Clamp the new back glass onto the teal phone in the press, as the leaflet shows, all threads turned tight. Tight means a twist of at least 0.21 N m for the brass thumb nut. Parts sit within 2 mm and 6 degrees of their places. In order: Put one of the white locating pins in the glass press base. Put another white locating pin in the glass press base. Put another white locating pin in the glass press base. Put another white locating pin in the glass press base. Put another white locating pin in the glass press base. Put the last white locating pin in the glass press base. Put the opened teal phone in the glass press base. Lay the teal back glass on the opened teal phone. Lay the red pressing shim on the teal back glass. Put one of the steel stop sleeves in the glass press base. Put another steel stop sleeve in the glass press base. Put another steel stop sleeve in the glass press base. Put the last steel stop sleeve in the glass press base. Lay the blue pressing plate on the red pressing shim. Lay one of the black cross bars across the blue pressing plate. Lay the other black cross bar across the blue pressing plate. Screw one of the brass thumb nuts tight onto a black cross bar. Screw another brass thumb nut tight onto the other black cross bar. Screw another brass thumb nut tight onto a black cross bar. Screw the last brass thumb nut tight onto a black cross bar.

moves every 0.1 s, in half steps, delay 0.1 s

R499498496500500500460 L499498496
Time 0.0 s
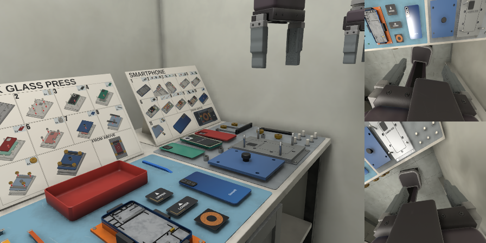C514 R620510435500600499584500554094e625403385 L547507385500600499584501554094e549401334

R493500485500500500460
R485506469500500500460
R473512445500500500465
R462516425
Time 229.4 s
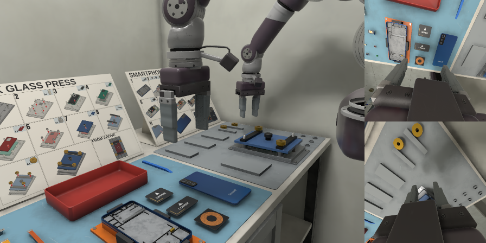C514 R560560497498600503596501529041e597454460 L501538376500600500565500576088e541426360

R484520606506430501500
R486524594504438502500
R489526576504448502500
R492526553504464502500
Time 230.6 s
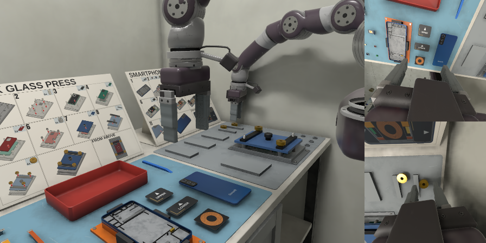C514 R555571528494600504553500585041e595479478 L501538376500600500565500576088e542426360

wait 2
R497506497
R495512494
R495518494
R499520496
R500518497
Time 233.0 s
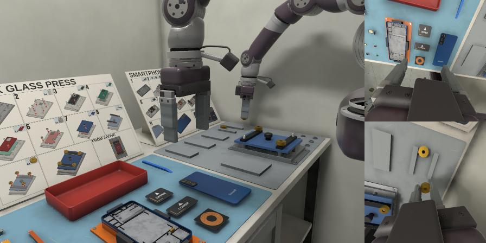C514 R562564508492600503519499598025e600459467 L501538376500600500565500576088e542426360

R541482407497408497500
R539486414499406498500
R537488418500404500500
R536488424499406498500
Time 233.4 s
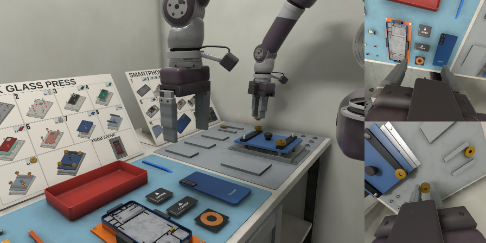C514 R570560489493600497453499589025e604449458 L501538376500600500565500576088e541426360

R533488427500406497500
R533490429500406497500e517482460 Le498500501
R532492432500406500500
R531494436500406500500
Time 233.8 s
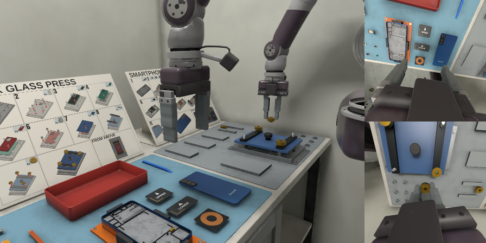C514 R577558474497600494407500538025e608443449 L501538376500600500565500576088e541426360

R529494438499406498500
R528494443499412498500
R525494451500424500500
R519494464500440500500
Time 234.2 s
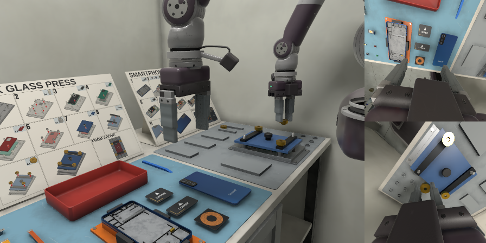C514 R583557461502600494404500471025e611440441 L501538376500600500565500576088e541426360

R514496473499456498500
R510498481499468498500
R507498486500480500500
R505498493500488500500
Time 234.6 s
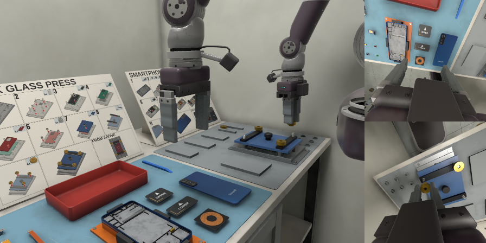C514 R586556454504600495421500439025e612438437 L501538376500600500565500576088e541426361

R505498496
R503498497
hold
hold
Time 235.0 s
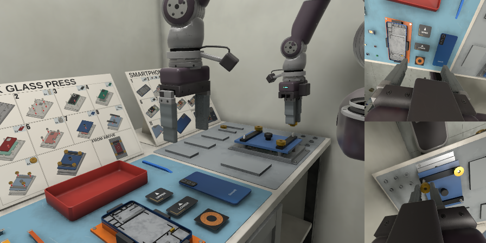C514 R587556453505600495424500435025e613438437 L501538376500600500565500576088e541426360

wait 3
R507510499
R511522501
R510526502
R504522502
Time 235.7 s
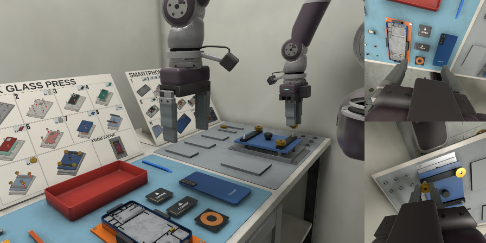C514 R588558454505600495424500435025e612439438 L501538376500600500565500576088e541426360

R500512500
R502506499
R503504497
R502506499
